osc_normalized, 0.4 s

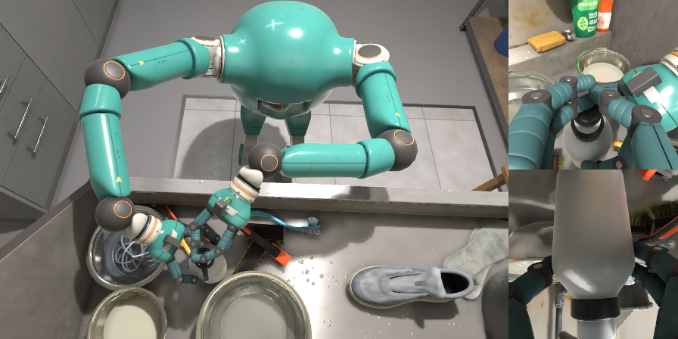R 657 -192 105, 27 70 -66, -93 36 0, 72, tips 0 -45 146, 12 45 147, -12 43 147. L 656 -199 205, 73 -57 -38, -63 -78 -2, 0, tips 0 4 145, 12 -6 146, -12 -5 145. Camera 766 -89 848, -42 0 -91, -2 100 1

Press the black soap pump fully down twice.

[0.000, 0.000, 0.000, 0.000, 0.000, 0.000, 0.09, 0.000, 0.000, 0.000, 0.000, 0.000, 0.000, 0.000, 0.000, 0.000, -0.005, 0.005, 0.162, 0.000, 0.000, 0.000, 1.00, 0.000, 0.000, 0.000, 0.000, 0.000, 0.000, 0.000, 0.000, 0.000]
